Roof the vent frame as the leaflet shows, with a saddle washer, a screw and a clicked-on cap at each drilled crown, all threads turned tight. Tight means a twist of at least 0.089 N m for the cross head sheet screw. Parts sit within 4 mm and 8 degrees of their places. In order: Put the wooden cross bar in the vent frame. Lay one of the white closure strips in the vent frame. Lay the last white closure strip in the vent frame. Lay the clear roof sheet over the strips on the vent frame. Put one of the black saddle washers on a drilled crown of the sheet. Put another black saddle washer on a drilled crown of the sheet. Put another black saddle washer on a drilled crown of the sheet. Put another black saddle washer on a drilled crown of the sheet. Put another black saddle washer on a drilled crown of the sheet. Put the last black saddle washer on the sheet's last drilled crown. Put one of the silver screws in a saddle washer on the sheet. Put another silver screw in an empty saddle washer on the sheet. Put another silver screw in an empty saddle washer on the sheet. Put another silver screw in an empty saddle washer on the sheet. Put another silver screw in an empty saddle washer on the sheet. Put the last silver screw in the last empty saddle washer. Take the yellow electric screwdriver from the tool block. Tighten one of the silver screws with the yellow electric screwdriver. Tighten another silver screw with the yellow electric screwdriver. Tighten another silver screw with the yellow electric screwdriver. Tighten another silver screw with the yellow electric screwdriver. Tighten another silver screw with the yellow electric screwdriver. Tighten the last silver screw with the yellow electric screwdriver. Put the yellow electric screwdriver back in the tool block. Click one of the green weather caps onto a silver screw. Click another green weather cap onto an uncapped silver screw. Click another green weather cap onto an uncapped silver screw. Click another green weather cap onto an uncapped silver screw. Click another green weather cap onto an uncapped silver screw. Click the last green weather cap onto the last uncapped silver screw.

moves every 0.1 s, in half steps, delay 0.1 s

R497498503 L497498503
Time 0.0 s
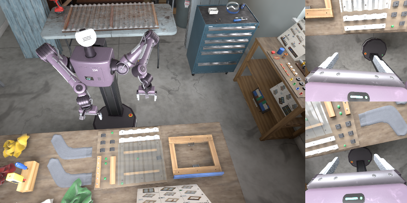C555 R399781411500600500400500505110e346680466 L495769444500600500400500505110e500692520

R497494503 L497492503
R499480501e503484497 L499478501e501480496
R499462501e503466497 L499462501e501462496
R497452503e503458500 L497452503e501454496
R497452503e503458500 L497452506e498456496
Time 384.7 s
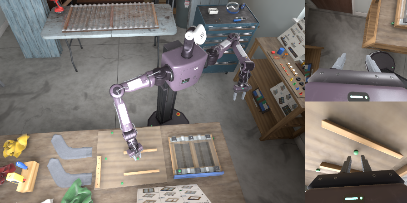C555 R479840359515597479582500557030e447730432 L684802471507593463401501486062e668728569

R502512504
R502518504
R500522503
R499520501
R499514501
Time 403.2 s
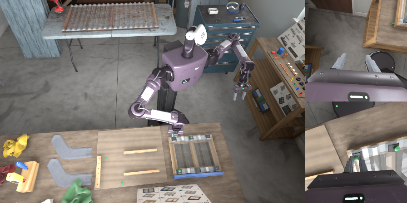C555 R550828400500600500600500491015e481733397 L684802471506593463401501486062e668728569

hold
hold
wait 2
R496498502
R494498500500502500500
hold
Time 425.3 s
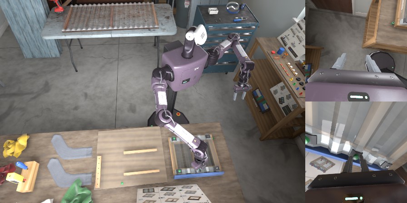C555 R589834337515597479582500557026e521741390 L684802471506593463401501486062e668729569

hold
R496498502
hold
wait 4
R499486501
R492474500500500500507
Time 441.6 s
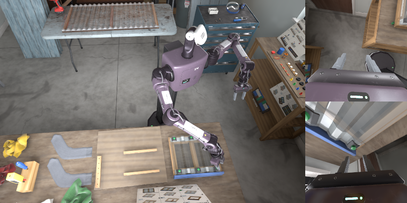C555 R626823342541587471558500582048e533739392 L684802471506593463401501486062e668729569

R548440561
R549438565
R548440563
R545444558e544470514
R537452551
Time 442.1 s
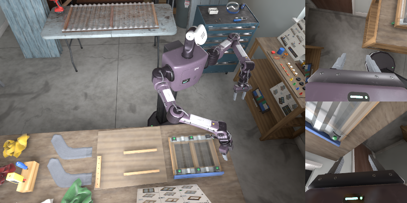C555 R640807358541586471558500582080e539733393 L684802471506593463401501486062e668729569

R525464537
R514478524
R506488511
hold
hold
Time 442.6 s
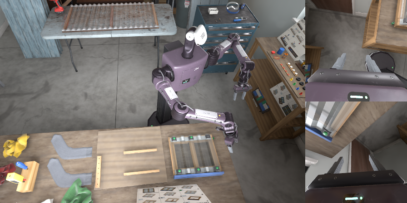C555 R647799367541587471558500582080e545728395 L684802471506593463401501486062e668729569

hold
R483502503501498501460
R468508505502496504460
R444516511503492508460
R421524514503486511500
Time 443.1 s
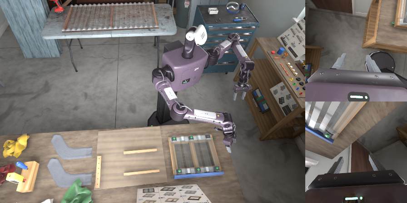C555 R642800368539588473556501583080e542728394 L684802471506593463401501486062e668729569

R404530518506484514500
R395532519506482517461
R395532519506482517500
R396532521506482517500
R396532521506482517500
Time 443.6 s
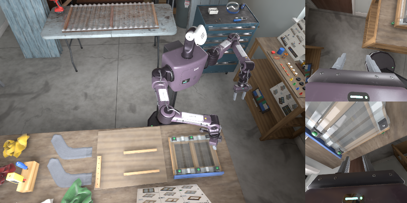C555 R613810373529594483540504592030e521729389 L684802471506593463401501486062e668729569

R395532519506482517500
R395532519508482515500
R395532519508482515500
R393532518506482517500
R396532518505484515500e445496509
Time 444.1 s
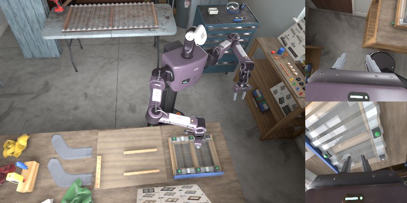C555 R588818377518598492525503597030e506730389 L684802471506593463401501486062e668729569

R396532518505484515500
R396530518506482517500
R402530518506482517500
R413526515505486513500
R435518511503490508500
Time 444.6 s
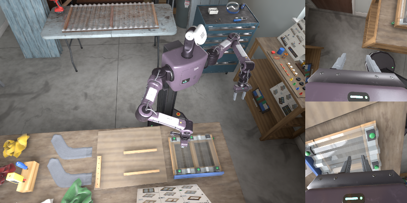C555 R561827382504600499508501600030e491730393 L684802471506593463401501486062e668728569

R461510507502494507500
R480504504
hold
hold
hold
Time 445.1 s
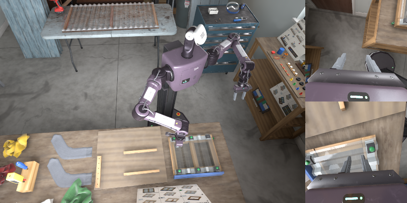C555 R553829383500600500505500600030e486730395 L684802471506593463401501486062e668728569

B500501500
B501506501
B504515504
B506526507
B508536510
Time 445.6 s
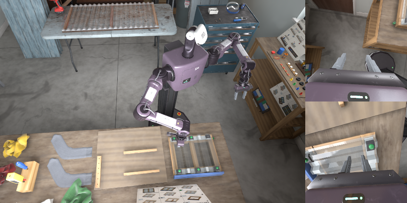C555 R559829384501600500504500600030e494730395 L689801474507593464401502484062e673728572

B509544512
B511550513
B512555514
B512557515
B512557515
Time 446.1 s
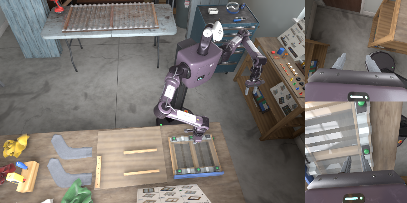C555 R590829392500600500499500600030e519730399 L716802487509593464402501480062e692728583

B512556515
B511553514
B510547513
B508539511
B506530508
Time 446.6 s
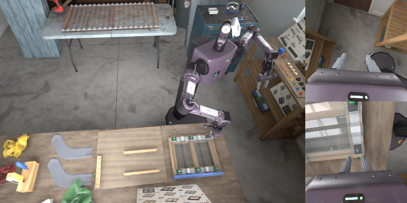C555 R625829402500600500494500600030e554730406 L745802504510593464403501475062e716728599

B504520505
B503510503
hold
hold
hold
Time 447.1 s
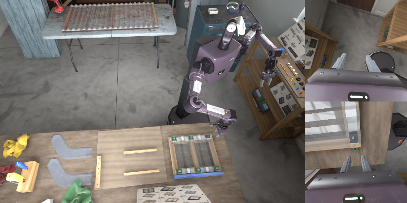C555 R633829405500600500493500600030e565730408 L752802509511593464404501474062e724728604

hold
hold
hold
hold
hold
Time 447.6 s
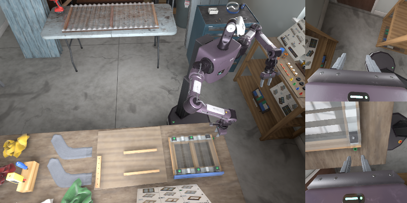C555 R633829405500600500492500600030e566730408 L752802509511593464404501473062e724728604

R497508500
R497518500
R494530500
R494538500
R496542499
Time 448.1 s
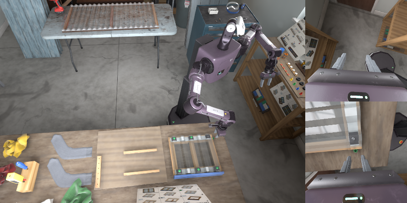C555 R633834405500600500492500600030e566732408 L752802509511593464404501473062e724728604

R496542499
R496534499
R496522502
R497510500
hold
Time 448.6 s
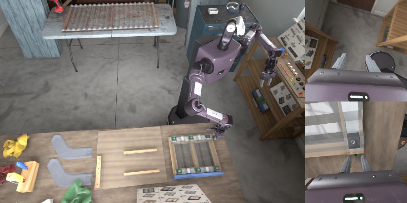C555 R632843404500600500493500600030e568736408 L752802509511593464404501473062e724728604

R497498500500498500500
hold
hold
R499500501
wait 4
R499506501
R499514501
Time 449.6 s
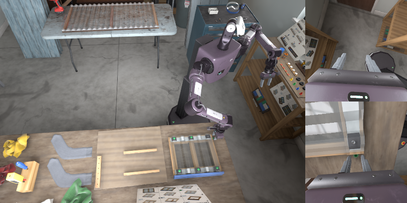C555 R632843404500600500492500600030e568736408 L752802509511593464404501473062e724728604

R499520501
R500522500500502497500
R499520499
R497516500500500500500
hold
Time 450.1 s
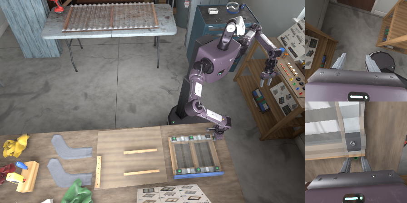C555 R632848404501600500493500600030e569739408 L752802509511593464404501473062e724728604

hold
R497500500500500500470
hold
hold
hold
R499498501
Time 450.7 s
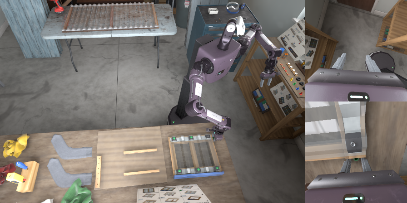C555 R632849404500600500492500600030e570739408 L752802509511593464404501473062e724728604

hold
hold
hold
R500490503
R502480507499502499500
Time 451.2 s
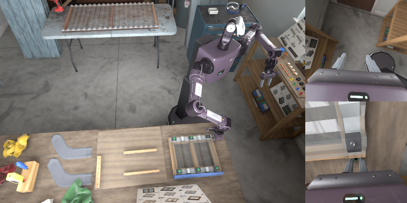C555 R632849404500600500492500600015e570739408 L752802509511593464404501473062e724728604

R501482520499516499500
R496490534500530500500
R492498541500534500500
R489500544500536500500
R488500546500538500500
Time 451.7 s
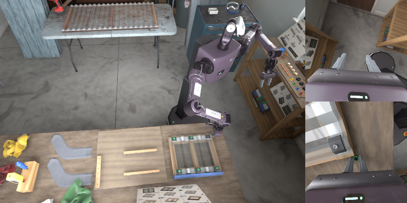C555 R632846413501600500517500598015e567740409 L752802509511593464404501473062e724728604

R489498544500536500500e496504502
R492502539501532501500
R494508530500526500500
R495514520501514499500
R496514507500506500513
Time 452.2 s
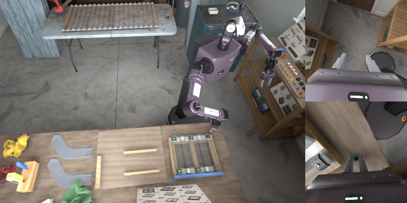C555 R630848422500600500542500591015e566742409 L752802509511593464404501473062e724728604

R496508502
R499502501
hold
hold
hold
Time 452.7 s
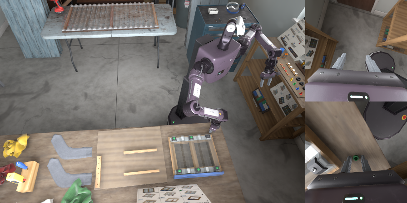C555 R630849422500600500543500590028e567743409 L752802509511593464404501473062e724728604

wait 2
R497486500
R497470500
R497452500
R499442501
R497448500498500496500
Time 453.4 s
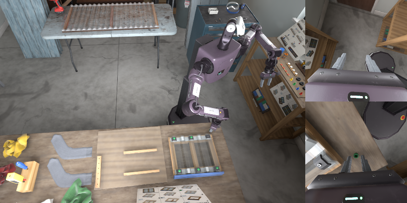C555 R630843422500600500543500590028e565740409 L752802509511593464404501473062e724728604

R494462503495500490500
R496478502491500481500
R500490500486498471500
R500496500485498467500
R500496500486500465500
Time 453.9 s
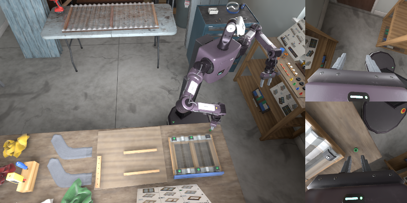C555 R630834422514599493543500590028e553737414 L752802509511593464404501473062e724728604

R501496501486500465500
R501494501483500465500
R500494500483500465500
R499496499483500465500
R499496499483500465500
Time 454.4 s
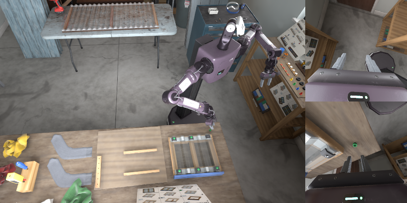C555 R631833423544587480543500590028e532735428 L752802509511593464404501473062e724728604

R500496500483500465500
R497498500483500465500
R497502500485500469500
R496520502491500481500
R496538502
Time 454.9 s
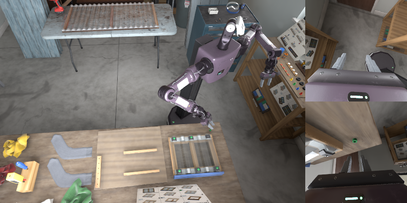C555 R630833422568567468543500590028e528736433 L752802509511593464404501473062e724728604

R497540503
R499532501
R499518501
hold
hold
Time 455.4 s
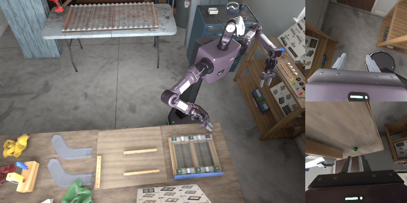C555 R630841422570564467543500590028e532742429 L752802509511593464404501473062e724728604

hold
hold
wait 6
R496508502
R494518503
R497522503
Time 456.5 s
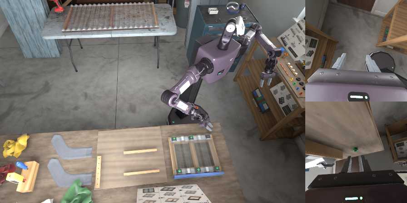C555 R630842422570564467543500590028e533742429 L752802509511593464404501473062e724728604

R499522501
R499518501
R497516500
R497510503
hold
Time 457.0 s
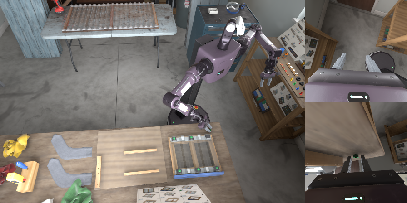C555 R630848423570564467543500590028e536746427 L752802509511593464404501473062e724728604

hold
R499498501500500500471
hold
hold
R499500499
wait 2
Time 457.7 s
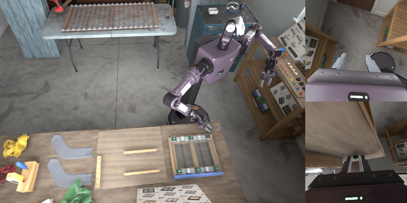C555 R630848422570564467543500590017e536746427 L752802509511593464404501473062e724728604

hold
hold
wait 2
R499486501
R499470501
R499450501
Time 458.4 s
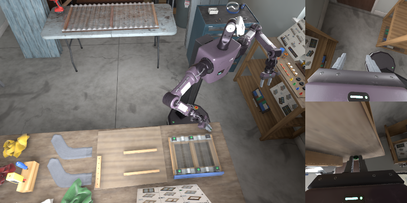C555 R630846423570564467543500590015e535745427 L752802509511593464404501473062e724728604

R499436501
R499438501
R499450501504504498500
R499470499513512495500
R499490499524518492500
